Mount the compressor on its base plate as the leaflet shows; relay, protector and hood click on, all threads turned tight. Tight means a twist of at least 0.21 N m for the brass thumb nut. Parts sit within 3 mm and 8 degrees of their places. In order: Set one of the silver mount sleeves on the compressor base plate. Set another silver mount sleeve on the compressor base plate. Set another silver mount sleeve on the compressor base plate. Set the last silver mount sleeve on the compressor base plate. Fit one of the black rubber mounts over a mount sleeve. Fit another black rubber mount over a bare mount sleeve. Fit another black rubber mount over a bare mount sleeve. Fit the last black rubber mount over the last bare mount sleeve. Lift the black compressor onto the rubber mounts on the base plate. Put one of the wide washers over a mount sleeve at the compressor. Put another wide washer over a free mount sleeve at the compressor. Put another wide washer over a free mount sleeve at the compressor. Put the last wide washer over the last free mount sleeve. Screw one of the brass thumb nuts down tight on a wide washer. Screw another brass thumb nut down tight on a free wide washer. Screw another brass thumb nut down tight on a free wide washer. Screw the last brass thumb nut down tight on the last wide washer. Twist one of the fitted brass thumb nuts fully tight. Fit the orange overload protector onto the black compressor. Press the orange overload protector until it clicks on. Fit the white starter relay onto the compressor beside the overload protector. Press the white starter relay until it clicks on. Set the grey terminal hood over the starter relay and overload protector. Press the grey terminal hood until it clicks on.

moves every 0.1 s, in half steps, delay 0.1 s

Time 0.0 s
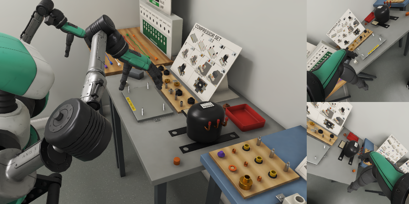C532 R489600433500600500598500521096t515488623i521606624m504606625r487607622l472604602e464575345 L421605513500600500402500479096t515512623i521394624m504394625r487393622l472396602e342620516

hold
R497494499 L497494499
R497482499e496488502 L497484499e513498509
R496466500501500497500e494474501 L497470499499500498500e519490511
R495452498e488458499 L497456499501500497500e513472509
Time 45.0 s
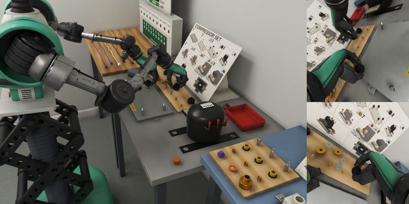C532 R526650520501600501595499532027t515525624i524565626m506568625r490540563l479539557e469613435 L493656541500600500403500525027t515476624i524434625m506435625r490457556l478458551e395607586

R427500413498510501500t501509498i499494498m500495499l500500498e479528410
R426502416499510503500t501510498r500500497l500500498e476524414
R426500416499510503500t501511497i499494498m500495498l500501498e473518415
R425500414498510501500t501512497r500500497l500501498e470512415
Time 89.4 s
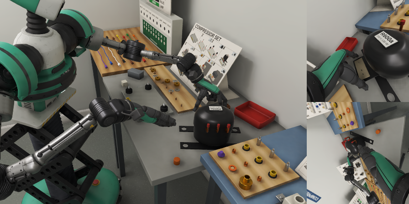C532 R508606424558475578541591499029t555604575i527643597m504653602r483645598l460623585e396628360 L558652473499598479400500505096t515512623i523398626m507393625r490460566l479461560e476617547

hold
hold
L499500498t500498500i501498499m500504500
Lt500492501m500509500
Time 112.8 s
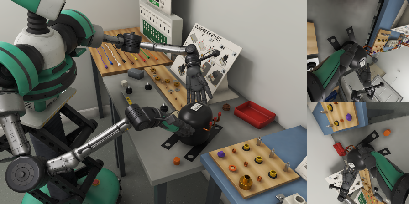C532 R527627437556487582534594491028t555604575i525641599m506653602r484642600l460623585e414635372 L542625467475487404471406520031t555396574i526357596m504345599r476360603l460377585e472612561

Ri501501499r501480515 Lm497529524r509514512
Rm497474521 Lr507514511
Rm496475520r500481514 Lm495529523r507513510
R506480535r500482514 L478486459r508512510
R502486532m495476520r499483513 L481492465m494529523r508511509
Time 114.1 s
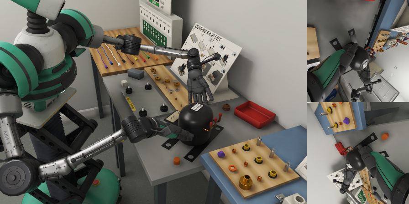C532 R524630432553480582539592497024t555604575i527643597m504642613r483631611l460623585e408636371 L544629471473481406472408527025t555396574i526357596m505357612r489367609l460377585e472614560

R478478473m498496503r499512488 L509476524m495510507r496494494
R480482472m501508495r499511490 L511476528m496508504r497495495
R486486476502498499500m504516487r500505494 L512486521m499491493r497497497
Rm505515486r500502498 L508492512m507483487r497495495
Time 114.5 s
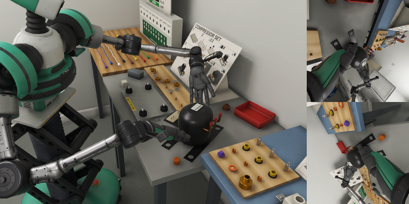C532 R520627427552476582541591501022t555604575i527643597m499638616r482643599l460623585e404636369 L546625476471476407474409531019t555396574i526357596m496368620r485360602l460377585e472614558

Rm504510490 Lm507484488r498497497
Lm507490491r499497497
Lm503494493
hold
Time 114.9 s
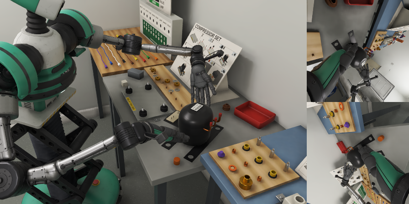C532 R519626426551475582541591502029t555604575i527643597m504653602r482645597l460623585e403635368 L547625477471475407475409532028t555396574i526357596m503351606r482356598l460377585e473614558

hold
hold
hold
R506496495504500498500 L510500502496500502500
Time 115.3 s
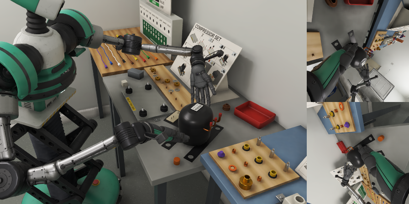C532 R519626426551475582541591502029t555604575i527643597m504653602r482645597l460623585e403635368 L547625477471475407475409532029t555396574i526357596m504347602r482355597l460377585e473614558

R513496489507500497500 L520502506493500503500
R518498487509500496500 L525502506491500504500
R516498488509500496500 L523502507493500503500
R510498493 L515500504495500503500
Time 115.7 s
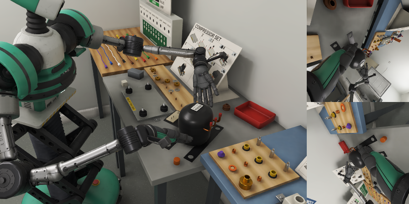C532 R522625424551470581543590507029t555604575i527643597m504653602r482645597l460623585e404637369 L551625478472470409477410537029t555396574i526357596m504347602r482355597l460377585e475614554

L505498502
hold
hold
R503506507 L494504492
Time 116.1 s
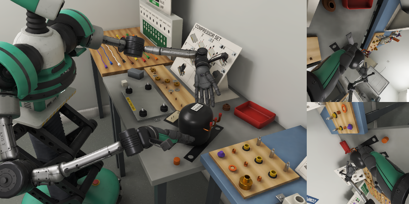C532 R523625423550468580544590508029t555604575i527643597m504653602r482645597l460623585e405637370 L552625479472468409478410538029t555396574i526357596m504347602r482355597l460377585e476613551

R507514514 L490508485
R511516523 L484510476
R514510529 L483508473499500498500
R516504532 L482504471
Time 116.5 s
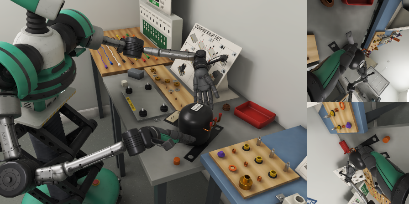C532 R524628427550468580544590508029t555604575i527643597m504653602r482645597l460623585e406638372 L550627475472468409478410538029t555396574i526357596m504347602r482355597l460377585e475615552

R515500531 L482500471
R512498530 L483498473e496502511
R508498530 L482500476
R507498534m498498502 L481500474r500500499
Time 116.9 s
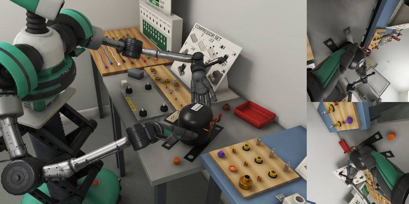C532 R527628432551470581543590506030t555604575i527643597m507655599r483647595l460623585e410639375 L547627470472469409476410537030t555396574i526357596m506346600r483354596l460377585e474617553

R509500538 L479502470m497503505
R511502541m495496505r498496504 L477504467r498503503
R511502546m495496505r496495506 L476504465r497502503
Rm494495507r496495507 L479504466m494505507r496503505
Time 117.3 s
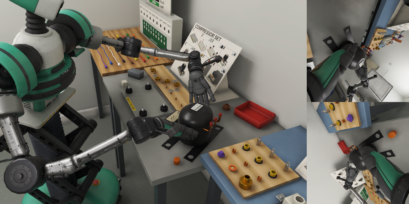C532 R528628435553475581541591501032t555604575i527643597m509659594r485651588l460623585e412638375 L544627468474474407473409533033t555396574i526357596m511341594r485350591l460377585e473616556

R507502537m493493509r495492511 Lm491506509r496505507
Rm493492511r495490513 Li500501501m489507510r496508510
Ri500499501m492491512r495489515 Lm488508512r497511513
Ri500500501m491490513r494488515 Li500501502m487510513r497512515
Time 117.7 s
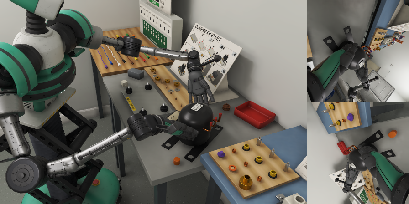C532 R528629436554478581541591498033t555604575i527643597m510660593r485653587l460623585e413638375 L544627466474476407472409531033t555396574i527357596m512340593r483348588l460377585e472616557

Rm491489513r494486516 L485502474i500500501m487511514r497513516
Rm490489514r494485517 L484500470i500499500m486511514r498513515
R503490534i499500500m490487514r494485517 L480494467m486511512
R503482534i500500499m489486515r494484518 L480486467m485512513r499513514
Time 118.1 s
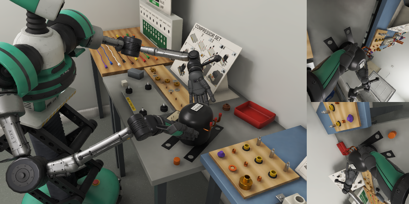C532 R529629436554479581540592497032t555604575i527643597m509658596r483651589l460623585e413637375 L544628467474478406471409530032t555396574i527356597m511343597r481351592l460377585e472616557

R501476535m489484517r495483519 L481478469i500499498m484512512
R499470536m488482518r496482520 L482474471m484514514
R499462536m489481519r497481521 L480466472m484515515
R498456537m490483518r498479522 L480460472i500499498m484517516r503515517
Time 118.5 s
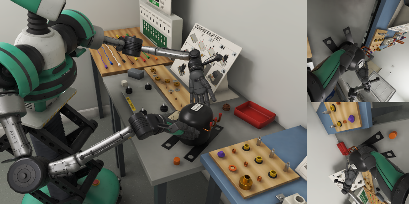C532 R530628435554480582539592497032t555604575i527643596m504659595r479652588l460623585e414637374 L545626466474478406472409529032t555396574i526357598m507340593r478349589l460377585e473615558

R495450536m492482519r500478523 L478454473i500499498m485519518r504517519
R495448536m493481520r501476524 L476452474m486521521r504518521
R497448535m494480521r502475525 L476454474m489522522r505519522
R497442535m495479522r503474525e510506517 L478446473m491524524r506521523
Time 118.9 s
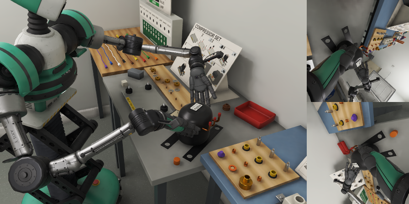C532 R530624436554480582538592497033t555604575i527643596m500660593r475651588l460623585e415636374 L545623466473478406473408529033t555396574i526359600m500338589r475348587l460377585e473614558

R496436533m496477523r506474526e511504515 L476438474m492526526r509523525
R487492502499500498500m501474526r509474526e500502500 L487492502499500498500m493527528r511523526
Rm503473527r512469529 Lm494528529r512525527
Rm504475521r511473522 Lm498526523r512526523
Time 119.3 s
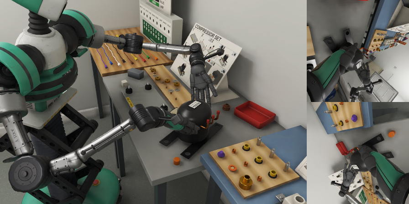C532 R529625434555487583534594492028t555604575i527643596m497650605r476641601l460623585e416634372 L545623468474485405471407523028t555396574i526359600m494347601r479357599l460377585e473612559

R500488518m503479515r507479515 Lm501522518r508519514
Rm501482512r506481513 Lm501522517r505517513
Rm501485510 L490490478m501520515r504516512
R498486510m501488508r506485510 L492486488m501518514r503515510
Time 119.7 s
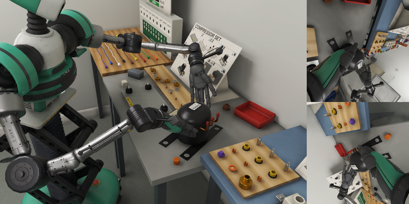C532 R528625433555488583534594491023t555604575i527643596m503641614r482633609l460623585e415633371 L545623469475485404471407522025t555396574i526359600m497353608r486365607l460377585e473612559

R493484495m500490507r505487509 L499484503m502517513r502513509
R487488482m499494504r504490507 L507486514m503516512r501509506
R485492474m499499500r501495503 L510492522m501510507r500502501
R487498477m500507495r500503498 L507496519m501504503r497492495
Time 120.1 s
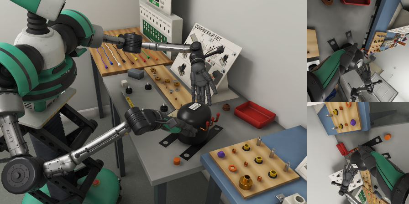C532 R526623431554483583537593495019t555604575i527643596m503633619r487622616l460623585e413634370 L547621472473481405472408526019t555396574i526359600m501366619r488377616l460377585e474612559

Rm501514490r496515489 Lm502492495r496485489
Rm501512490r496516488 Lm503485489r496486489
Rm501510491r496513489 Lm503485488r498490491
Rm500508492r498507493 Li500499499m502487487r498492492
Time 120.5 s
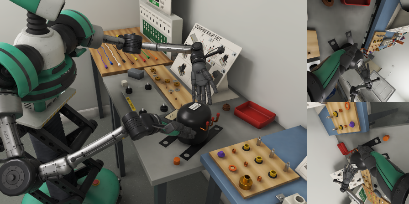C532 R525623428553480582538593497026t555604575i527643596m504647609r484637606l460623585e411634370 L547621474473479406473408529023t555396574i526359600m503358613r484361604l460377585e474613558

Rr499506493 L500498500t501500501i500503503m501494494
Lt503502502i499525513m500512507r500505503l501502502
Lt506505504i497547511m500541516r502529515l503515510
Li497550501m500554510r504552512l506535513
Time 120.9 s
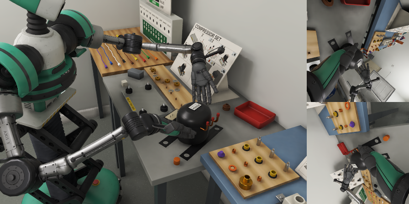C532 R525623428553480582538592498029t555604575i527643596m504653602r482644598l460623585e411634370 L547621474473478406473408529016t557397575i525375611m504358611r483360603l460379587e474613558

Lt506504502i499534491m500548496r503553500l506543505
Lt504503500r502534494l505536495
Lt504502500i500505497l503520493
Lt501502502m500503498r500505497
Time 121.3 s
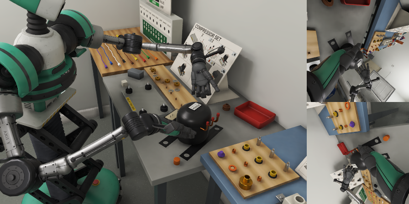C532 R525623428553480582538592498029t555604575i527643596m504653602r482645597l460623585e411635370 L547621474473478406473408529000t564402578i523419605m504414612r486419608l468427593e474613558

Ri500500501 Lt500502502
Rt501500500i499494506m500498502
Rt504498501i498474515m500484512r501493507l500498502
Rt506496502i497452513m500458517r502471516l502486510
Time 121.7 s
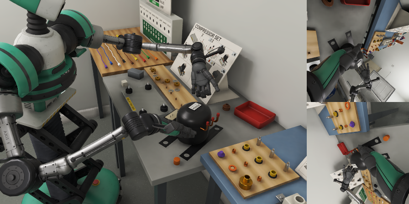C532 R525623428553480582538592498027t556604575i526640601m504652604r482644598l460623585e411634370 L547621474473478406473408529000t564404580i523420605m504415611r486422606l469431591e474613558

Rt506494504i497450502m501445510r503450513l506465513
Rt504496502i498464493m501451496r503447500l507456506
Rt504497501r502466494l505465497
Rt503498500m500489495l502482495
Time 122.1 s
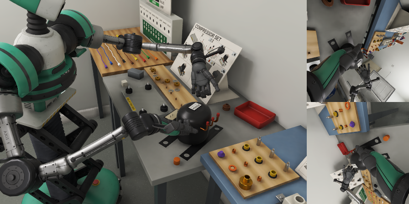C532 R525623428553480582538592498000t562598578i523581605m505587613r486584608l467577596e411634370 L548621474473478406473408529000t564404580i523420605m504415611r486422605l469431591e474613558

Rt502498502m500497498r501494498
Rt501498502l501496497
R501504502495502504500 L501504497505498497500
R502512504490504507500 L503512496513498494500
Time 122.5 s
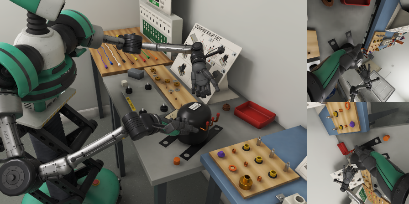C532 R525623428554480582538593497000t564596580i523580605m505584611r487578606l468569592e411634370 L548621474473478406473408529000t564404580i523420605m504415611r486422605l469431591e474613558

R504520505482506513500 L504520494522496490500
R505528506476506518500 L505528491529494486500
R505528506472508520500 L506530490532492483500
R506530508470510521500 L506532488534492484500
